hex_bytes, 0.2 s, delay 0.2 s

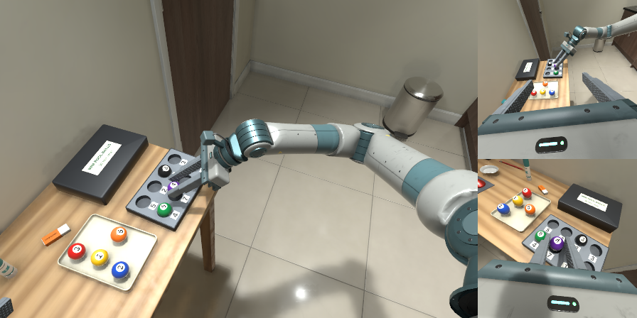R -132 645 429, -75 66 -7, -10 0 100, 36. L -208 422 66, 21 46 86, 97 0 -24, 128. Camera 710, 4 77 63, 100 -6 0

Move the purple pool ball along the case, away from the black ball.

800800800800800800C34800800800800800800000
